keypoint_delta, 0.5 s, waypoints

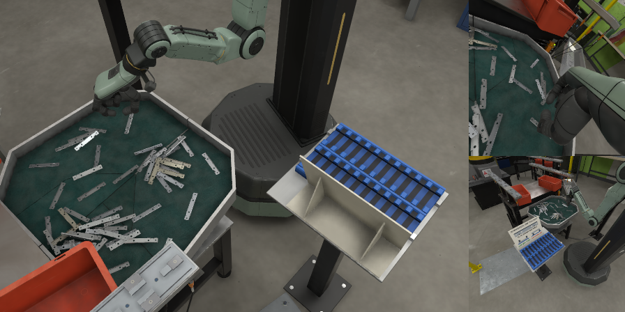R -319 919 796, 0 100 -1, -100 0 -9, 5, tips 22 39 129, 24 74 130, 8 52 90, -14 48 80. Base. Camera 1010, -1 81 58, 100 1 0

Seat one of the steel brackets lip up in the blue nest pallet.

R503544587504499497495499505t500500500i500500500m500500501r501500500 B500500500
